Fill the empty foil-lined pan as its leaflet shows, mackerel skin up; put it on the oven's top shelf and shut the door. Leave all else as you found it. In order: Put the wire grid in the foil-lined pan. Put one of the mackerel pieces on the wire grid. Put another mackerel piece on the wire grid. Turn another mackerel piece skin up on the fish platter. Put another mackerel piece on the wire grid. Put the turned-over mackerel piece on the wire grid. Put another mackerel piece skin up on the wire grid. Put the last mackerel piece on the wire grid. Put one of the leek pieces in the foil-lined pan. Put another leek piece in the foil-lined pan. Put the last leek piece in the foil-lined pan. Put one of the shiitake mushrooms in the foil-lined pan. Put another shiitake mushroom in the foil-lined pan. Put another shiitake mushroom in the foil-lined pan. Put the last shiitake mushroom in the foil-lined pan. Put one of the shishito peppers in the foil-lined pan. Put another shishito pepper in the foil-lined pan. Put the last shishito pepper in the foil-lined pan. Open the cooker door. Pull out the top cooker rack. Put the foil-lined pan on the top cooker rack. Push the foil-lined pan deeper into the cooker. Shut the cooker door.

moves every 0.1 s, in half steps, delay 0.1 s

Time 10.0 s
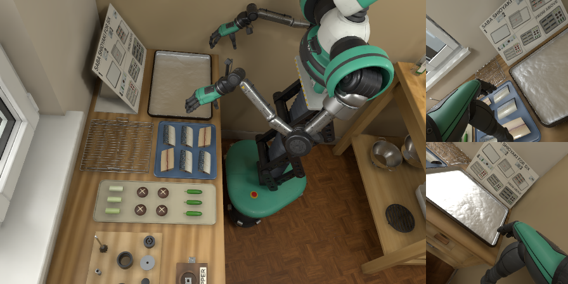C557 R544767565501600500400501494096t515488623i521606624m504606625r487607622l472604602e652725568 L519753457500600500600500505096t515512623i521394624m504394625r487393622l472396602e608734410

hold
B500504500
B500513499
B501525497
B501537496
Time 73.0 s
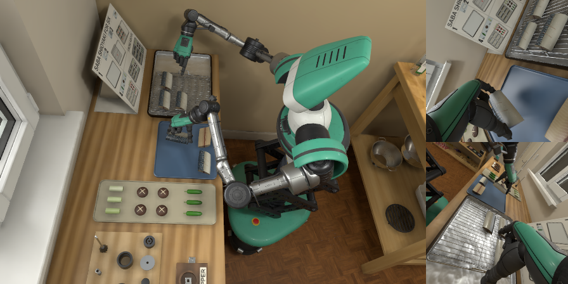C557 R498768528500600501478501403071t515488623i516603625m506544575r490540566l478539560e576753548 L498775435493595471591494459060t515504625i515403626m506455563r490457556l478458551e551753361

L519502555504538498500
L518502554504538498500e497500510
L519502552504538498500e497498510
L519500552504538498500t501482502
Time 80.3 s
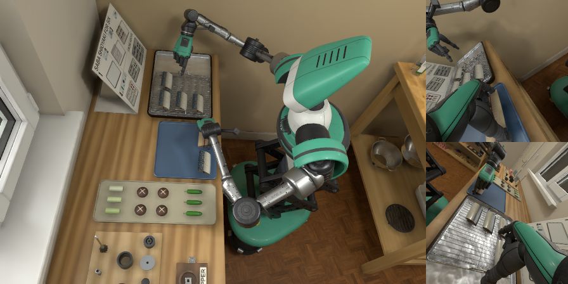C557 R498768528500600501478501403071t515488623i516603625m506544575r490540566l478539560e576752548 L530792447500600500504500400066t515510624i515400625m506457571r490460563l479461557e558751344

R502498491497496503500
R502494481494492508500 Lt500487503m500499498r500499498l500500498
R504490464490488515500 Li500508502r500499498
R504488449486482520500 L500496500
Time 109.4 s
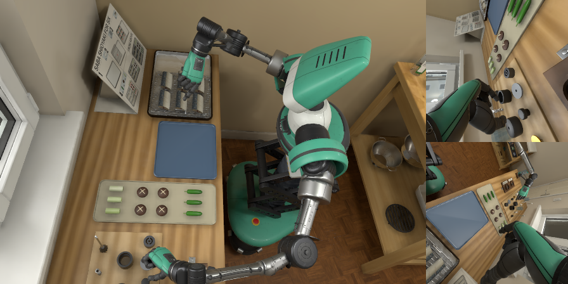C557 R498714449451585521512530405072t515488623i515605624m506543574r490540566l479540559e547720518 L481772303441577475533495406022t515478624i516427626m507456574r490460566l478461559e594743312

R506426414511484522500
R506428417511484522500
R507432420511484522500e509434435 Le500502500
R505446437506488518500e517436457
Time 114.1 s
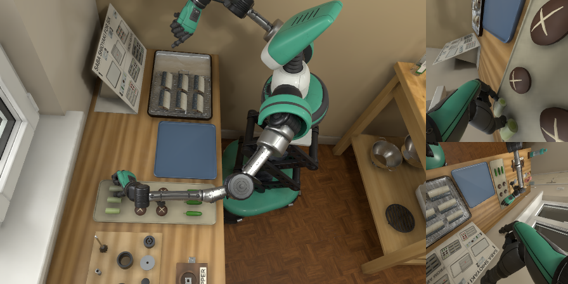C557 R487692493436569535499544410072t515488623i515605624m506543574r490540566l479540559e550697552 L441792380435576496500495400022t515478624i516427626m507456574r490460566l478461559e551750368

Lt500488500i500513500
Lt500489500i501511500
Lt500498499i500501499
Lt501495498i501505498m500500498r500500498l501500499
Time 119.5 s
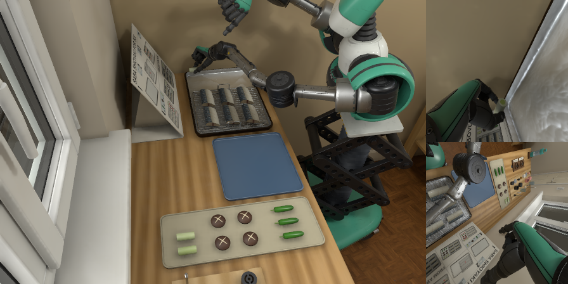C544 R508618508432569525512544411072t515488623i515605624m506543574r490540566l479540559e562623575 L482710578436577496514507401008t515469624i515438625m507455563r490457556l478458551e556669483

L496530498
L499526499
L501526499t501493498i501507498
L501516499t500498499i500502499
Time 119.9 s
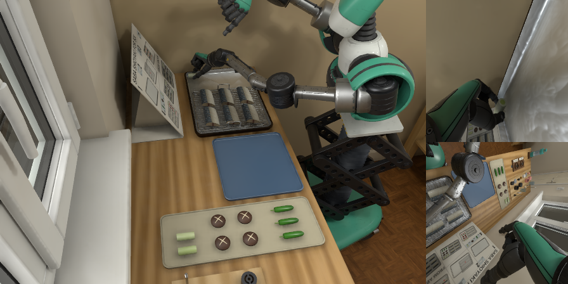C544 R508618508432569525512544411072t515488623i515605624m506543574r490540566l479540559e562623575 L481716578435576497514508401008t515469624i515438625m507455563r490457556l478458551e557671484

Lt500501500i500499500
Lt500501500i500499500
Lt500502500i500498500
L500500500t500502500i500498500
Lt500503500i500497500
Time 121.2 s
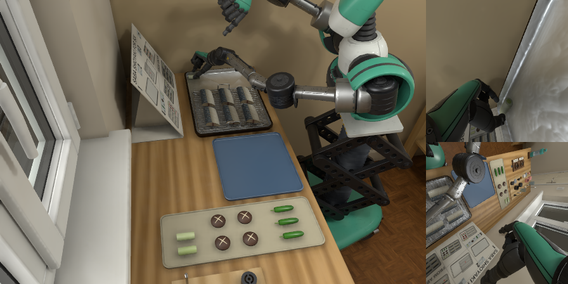C544 R508618508432569525512544411072t515488623i515605624m506543574r490540566l479540559e562623575 L481714578435576497514508401017t515474624i515431625m507455563r490457556l478458551e556669483

L500444416497500500500t500502500m499501507r500501506l500500504e469474404
L501476394m499500505l500500502
L498496382497500497500m500499504r500501505l500500502
L499500380r500500502
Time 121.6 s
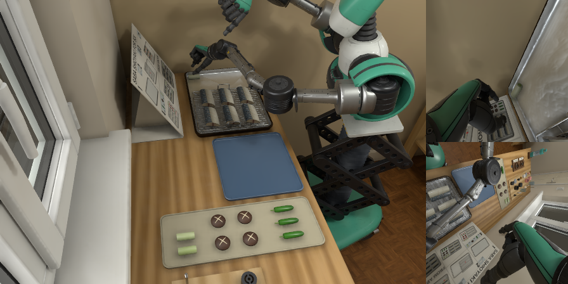C544 R508618508432569525512544411072t515488623i515605624m506543574r490540566l479540559e562623575 L481700563435576496513507401021t515478624i515428625m506457572r491459563l478460556e550664465

L500502381m500500501r500500502
L501502380496500498500l500500501
L500502378l500500501e520494398
L499502380l501501502e526492401
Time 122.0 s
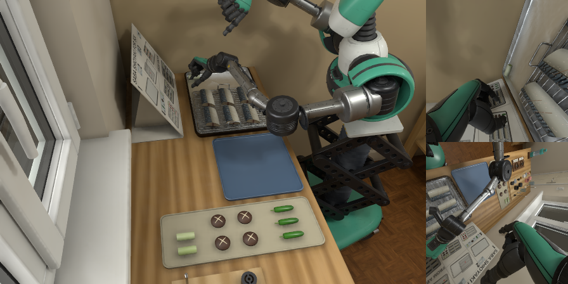C544 R508618508432569525512544411072t515488623i515605624m506543574r490540566l479540559e562623575 L481700539435576496513506401022t515479624i515428625m506457574r491460566l478460558e551665442

L499502380497500500500e533492405
L501504380
L501502380496498498500
L501502380
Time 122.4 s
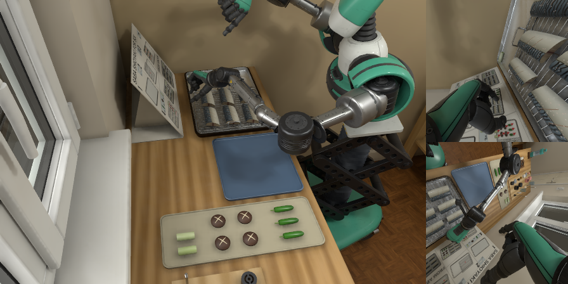C544 R508618508432569525512544411072t515488623i515605624m506543574r490540566l479540559e562623575 L481700515435576494513504401021t515479624i515428625m506457574r491460566l479461560e558664422

L499500380
L499502380499500499500
L499502380497500500500e554486437
L500502381
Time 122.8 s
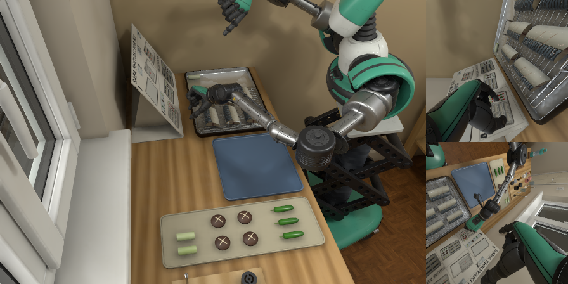C544 R508618508432569525512544411072t515488623i515605624m506543574r490540566l479540559e562623575 L481701491436576493514503401021t515479624i515428625m506457574r491460566l479461560e568663407

L500500381497500500500
L500500381497500497500
L500500381
L500502381497500500500
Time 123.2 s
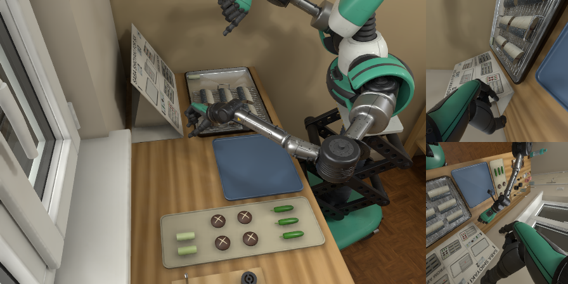C544 R508618508432569525512544411072t515488623i515605624m506543574r490540566l479540559e562623575 L481701467436576492513501401021t515479624i515428625m506457574r491460566l479461560e580661396

L500500381497500500500
L500500381497498500500e539490478
L501500383496498498500
L501500383
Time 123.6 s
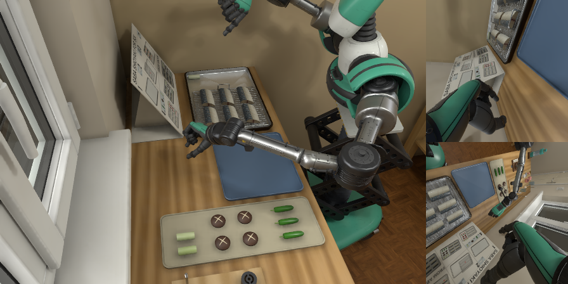C544 R508618508432569525512544411072t515488623i515605624m506543574r490540566l479540559e562623575 L481701443436576491513500401021t515479624i515428625m506457574r491460566l479461560e589660390

L503502381
L500500381497500500500
L501500383
L501500383497500500500
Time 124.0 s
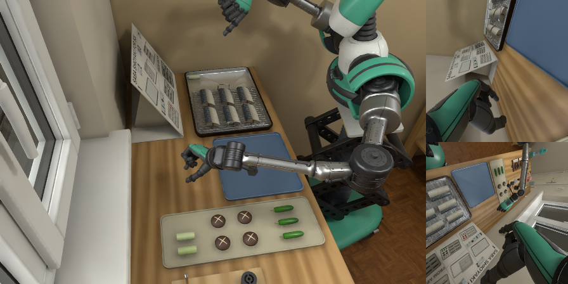C544 R508618508432569525512544411072t515488623i515605624m506543574r490540566l479540559e562623575 L481701419436576490513498401021t515479624i515428625m506457574r491460566l479461560e594660388

L501500383497500500500
L501500385496500498500e487496506
L502502393
L500500402497498500500
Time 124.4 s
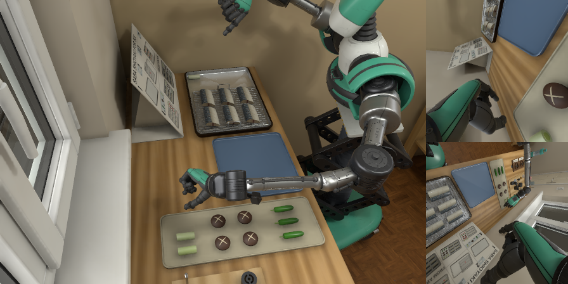C544 R508618508432569525512544411072t515488623i515605624m506543574r490540566l479540559e562623575 L481701398436576489513497401021t515479624i515428625m506457574r491460566l479461560e594660388

L500502429
L502500455
L501498480
hold
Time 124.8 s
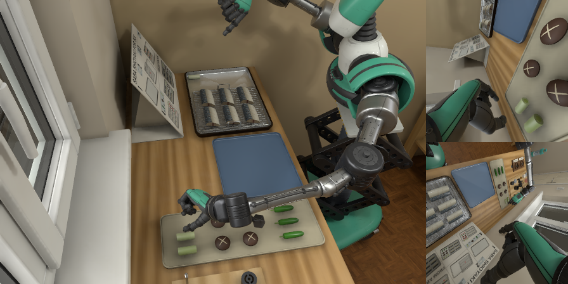C544 R508618508432569525512544411072t515488623i515605624m506543574r490540566l479540559e562623575 L481702380436576488513496401021t515479624i515428625m506457574r491460566l479461560e589660390

L500498500
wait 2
L500500500
hold
L500516500499500499500
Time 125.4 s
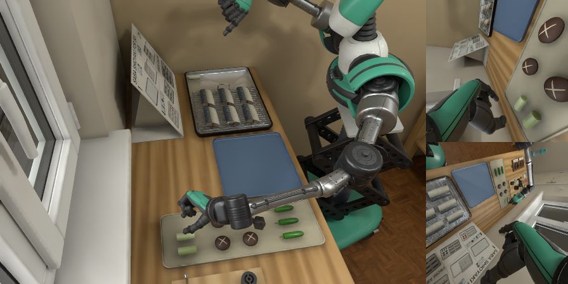C544 R508618508432569525512544411072t515488623i515605624m506543574r490540566l479540559e562623575 L481701379437576488514495401021t515479624i515428625m506457574r491460566l479461560e589660390

L501540499
L503558497
L502562496499500501500
L500556497
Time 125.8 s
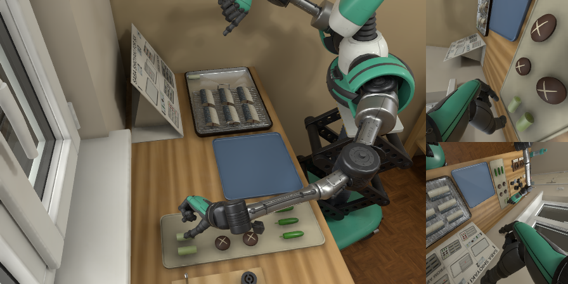C544 R508618508432569525512544411072t515488623i515605624m506543574r490540566l479540559e562623575 L481708378437577488513495401021t515479624i515428625m506457574r491460566l479461560e588663391

L500542500
L501524501
hold
hold
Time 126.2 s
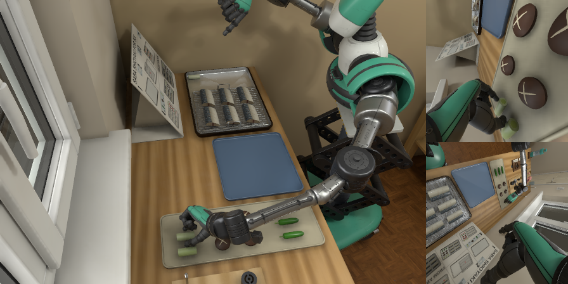C544 R508618508432569525512544411072t515488623i515605624m506543574r490540566l479540559e562623575 L481718378437576487514495401021t515479624i515428625m506457574r491460566l479461560e587666392

Li500499500
L500500500t500494500i500505500
Lt500489500i500511500
Lt500489500i500511500
Lt500490500i501511500
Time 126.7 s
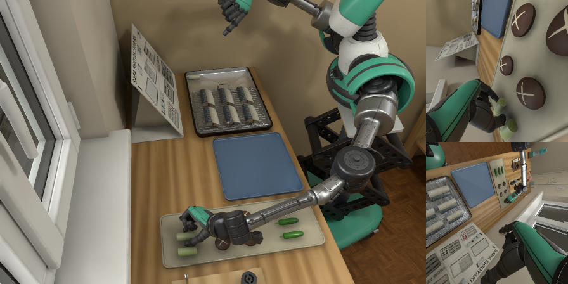C544 R508618508432569525512544411072t515488623i515605624m506543574r490540566l479540559e562623575 L481718378437576487514495401017t515475624i515430625m506457574r491460566l479461560e587666392

Lt500498499i500503499r499500499
Lt501494497i501506497m500500497r499500497l500500498
Lt501492497i501508497r500500497
Lt501490497i501509497m500500497r500500497l501500497
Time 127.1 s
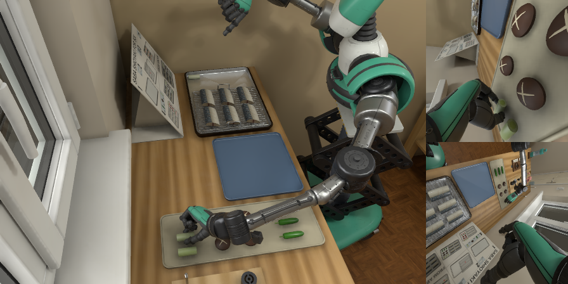C544 R508618508432569525512544411072t515488623i515605624m506543574r490540566l479540559e562623575 L481718378437576487514495401008t514470625i515437626m506457574r490460566l479461560e587666392

L500480500m500500497r500500497
L501450501m500500497r500500497l501499497
L501424518m500500497r500500497e516468485
L501416545
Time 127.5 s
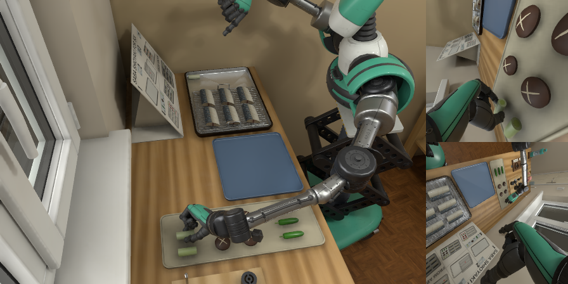C544 R508618508432569525512544411072t515488623i515605624m506543574r490540566l479540559e562623575 L481716378437576487514495401007t515469624i515437625m506456569r490460562l479461556e588665391

L501432575501500499500m500500497r500499497l500500498
L501464599503500500500
L499488615m500500497r500499498l500500498
L499498617503500500500
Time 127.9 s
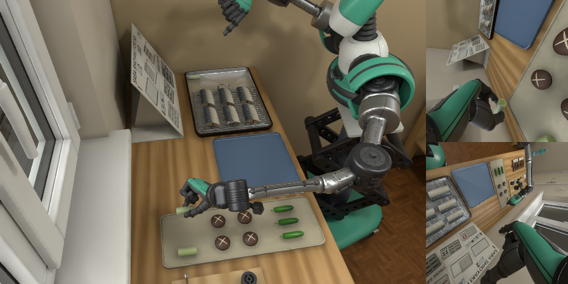C544 R508618508432569525512544411072t515488623i515605624m506543574r490540566l479540559e562623575 L481701392437577487514495401007t515469624i515437625m507456566r490459558l479460553e594660388

L499498617503502500500m500499498r500499498l500499499
L500500619504502502500
L500500619e490496504
L502500618503500500500r499499499l500499499
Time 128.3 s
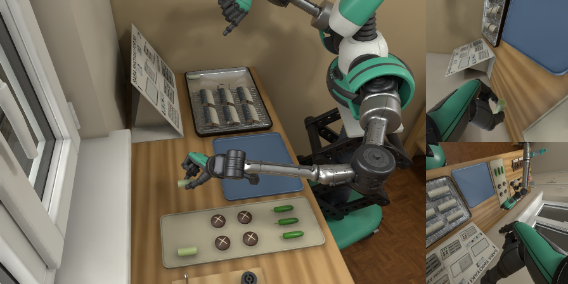C544 R508618508432569525512544411072t515488623i515605624m506543574r490540566l479540559e562623575 L481701415437577488514496401008t515469624i515437625m507456563r490458556l478459552e595660387

L502496618503500500500
L502498618
L500498619503502500500
L500500619504502502500e456502523
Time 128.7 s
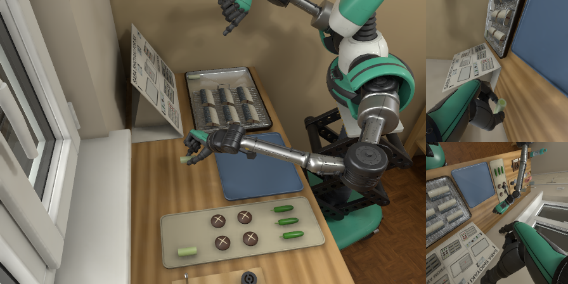C544 R508618508432569525512544411072t515488623i515605624m506543574r490540566l479540559e562623575 L481701439437577489514497401008t515469624i515437625m507455563r490457556l478458551e590660389

L500500619e458502525
L502498618503500500500e452500530
L502498618503500500500
L502498618503500500500
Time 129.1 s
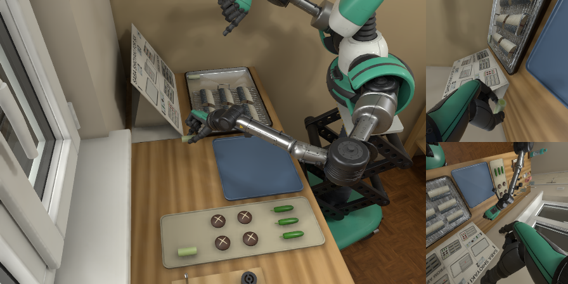C544 R508618508432569525512544411072t515488623i515605624m506543574r490540566l479540559e562623575 L482701463436577491514499401008t515469624i515437625m507455563r490457556l478458551e581660395

L500498619503500500500
L502498618503500500500
L502500618503500500500e446504560
L502500618504500502500e447502564
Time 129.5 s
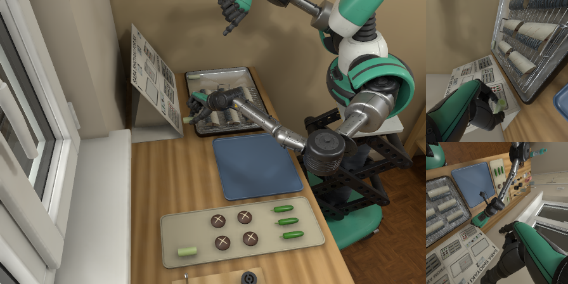C544 R508618508432569525512544411072t515488623i515605624m506543574r490540566l479540559e562623575 L482701487437577492514501401008t515469624i515437625m507455563r490457556l478458551e570662405

L502498618
L503500616
L502498618503500500500
L502500618
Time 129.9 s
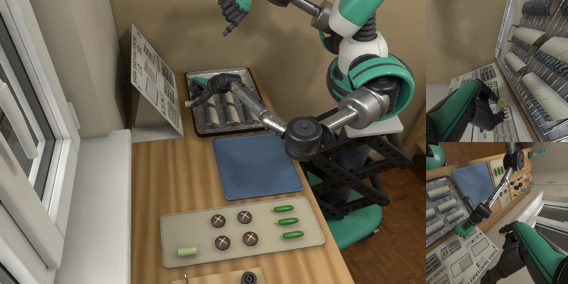C544 R508618508432569525512544411072t515488623i515605624m506543574r490540566l479540559e562623575 L482701511436577493514502401008t515469624i515437625m507455563r490457556l478458551e559663419

L502500618
L502500618501502501500e471502596
L502500618504502502500e478500598
L500500616e485500603
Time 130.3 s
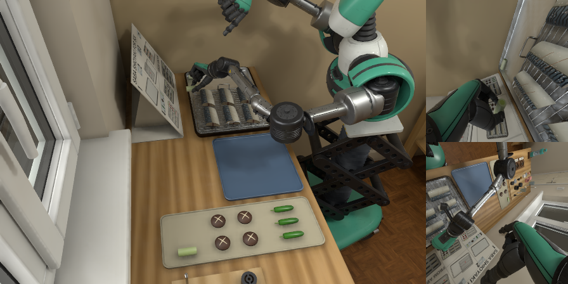C544 R508618508432569525512544411072t515488623i515605624m506543574r490540566l479540559e562623575 L482701535437577494514504401008t515469624i515437625m507455563r490457556l478458551e552665439

L502500615e493500609
L502500615501500501500e502498612
L501514596e510504597
L501538567503500503500e511516568
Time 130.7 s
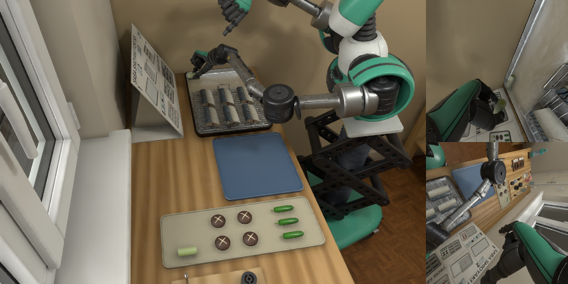C544 R508618508432569525512544411072t515488623i515605624m506543574r490540566l479540559e562623575 L482701559436577495514505401008t515469624i515437625m507455563r490457556l478458551e550664461

L500542533
L498526510
hold
hold
